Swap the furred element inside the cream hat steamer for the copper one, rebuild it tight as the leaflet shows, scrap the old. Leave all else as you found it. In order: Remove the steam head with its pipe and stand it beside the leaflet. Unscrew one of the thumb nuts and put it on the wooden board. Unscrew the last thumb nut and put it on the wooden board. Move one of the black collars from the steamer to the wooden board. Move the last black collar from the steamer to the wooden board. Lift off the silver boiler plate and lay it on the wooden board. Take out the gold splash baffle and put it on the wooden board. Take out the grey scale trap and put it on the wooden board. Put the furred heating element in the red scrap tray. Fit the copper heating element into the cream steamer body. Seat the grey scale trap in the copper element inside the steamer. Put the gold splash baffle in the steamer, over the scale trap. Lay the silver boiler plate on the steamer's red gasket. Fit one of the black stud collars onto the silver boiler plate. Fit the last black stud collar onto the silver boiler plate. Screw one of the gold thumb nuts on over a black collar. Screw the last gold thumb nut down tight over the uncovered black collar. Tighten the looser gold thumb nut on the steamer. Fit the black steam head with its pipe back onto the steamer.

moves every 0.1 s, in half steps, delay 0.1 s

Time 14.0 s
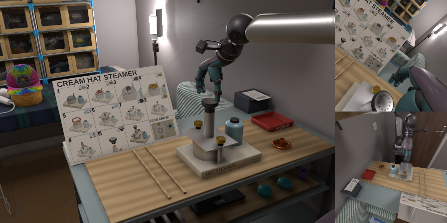C524 R529583474500600500456500590073t515503624i524591625m507591625r490540566l479539560e613522395

hold
R503514497
R505526496
R505536496
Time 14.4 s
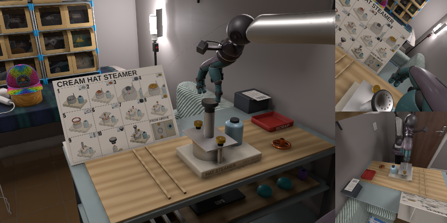C524 R530584474500600500456500590073t515503624i524591625m507591625r490540566l479539560e614522395

R506534498
R504524498
hold
hold
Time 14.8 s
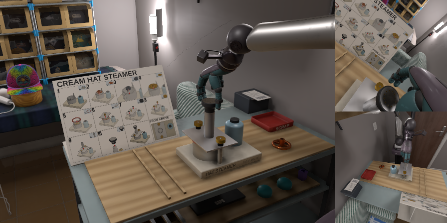C524 R530589474500600500456500590073t515503624i524591625m507591625r490540566l479539560e613522396

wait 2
Rt500505500i500495500m500495500
hold
Rt500505500m500495500
Rt500505500i500495500m500495500
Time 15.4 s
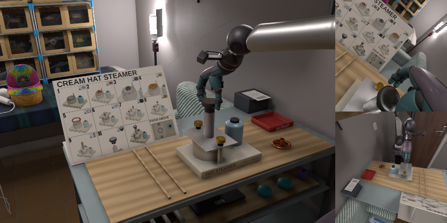C524 R530589474500600500456500590066t515506624i524587625m507587625r490540566l479539560e613522396

Rt500505500m500495500
Ri500495500m500495500
Rt500504500i500495500m500495500
Rt500504500i500495500m500495500
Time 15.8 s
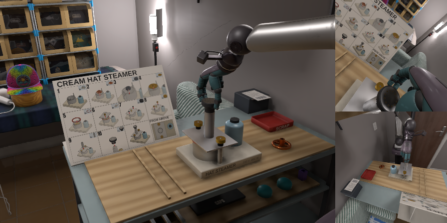C524 R530589474500600500456500590055t515512624i524582626m506582625r490540566l479539560e613522396

Rt500504500i500495500m500495500
Rt500499500i500495500m500499500
Rt500505500i500498500m500498500
Rt501514498i499495499m500494498r500501498l500500498
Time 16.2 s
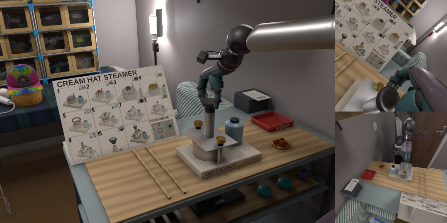C524 R530589474500600500456500590050t515513624i524577626m506578626r490540566l479539560e613522396

Rt501523496i499492498m500491497r500500497
Rt501522496i499490498m499490497r500500497l501500497
R502496499t501522496i499488498m499488497r500500497
R502492499r500500497l501500498
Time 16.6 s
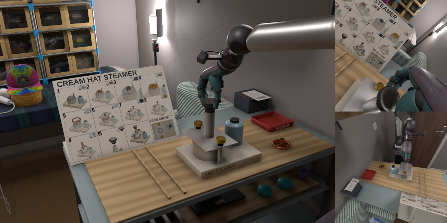C524 R530589474500600500456500590047t515516624i524577625m506577625r490540563l479539558e613522396

R503484501m500488497r500500497l500500498
R504472498r500500497l500500498
R504460500
R504448498r500501497l500501498
